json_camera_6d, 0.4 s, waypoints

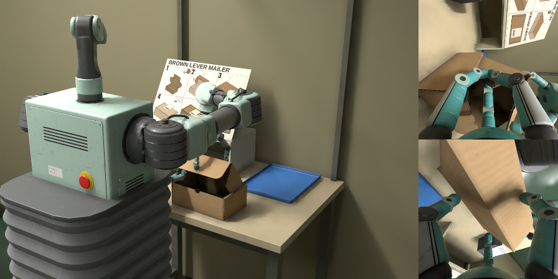R -5 75 1847, -2 95 32, -100 -3 4, 113, tips 0 -62 146, 59 35 146, -54 31 146. L -106 117 1898, 62 -13 77, -27 -96 6, 0, tips 0 5 145, 5 -3 146, -9 -5 147. Base. Camera 1703, 1 -94 -33
{"right": {"position": [-0.005, 0.075, 1.847], "rotation": [-0.046, 0.323, -0.945, -0.999, -0.033, 0.037], "gripper": 0.113, "thumb": [0.000, -0.062, 0.146], "index": [0.059, 0.035, 0.146], "middle": [-0.054, 0.031, 0.146]}, "left": {"position": [-0.106, 0.117, 1.898], "rotation": [-0.734, 0.248, 0.632, -0.273, -0.960, 0.060], "gripper": 0.000, "thumb": [0.000, 0.005, 0.145], "index": [0.005, -0.003, 0.146], "middle": [-0.009, -0.005, 0.147]}, "base": [0.000, 0.000, 0.000]}

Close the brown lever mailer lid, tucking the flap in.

{"right": {"position": [0.007, 0.097, 1.874], "rotation": [-0.043, 0.237, -0.971, -0.997, -0.079, 0.024], "gripper": 0.108, "thumb": [0.000, -0.062, 0.147], "index": [0.053, 0.031, 0.147], "middle": [-0.054, 0.031, 0.147]}, "left": {"position": [-0.106, 0.116, 1.898], "rotation": [-0.735, 0.248, 0.631, -0.271, -0.961, 0.061], "gripper": 0.021, "thumb": [0.000, -0.013, 0.133], "index": [-0.019, 0.012, 0.126], "middle": [0.017, 0.010, 0.126]}, "base": [0.000, 0.000, 0.000]}
